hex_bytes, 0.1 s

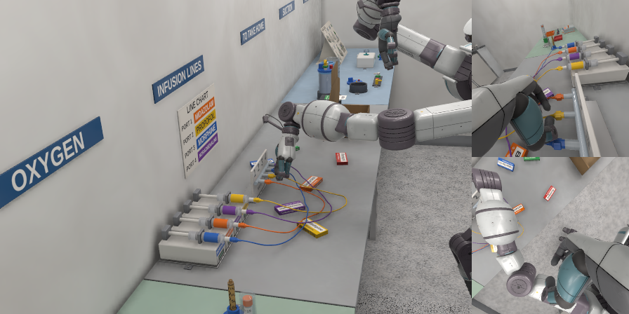R 506 419 1806, -3 50 -87, 14 86 49, 16, tips 24 33 133, 26 83 135, 9 55 93. L 98 835 1813, -27 96 -2, -8 0 100, 5, tips 24 -40 132, 26 -77 135, 8 -54 93. Base. Camera 907, -3 38 93, 100 7 0

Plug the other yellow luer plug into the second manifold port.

800800800800800800DE18008008008008008008008008007F17FD7E1800800800ECB800800800800800800800800800800800800
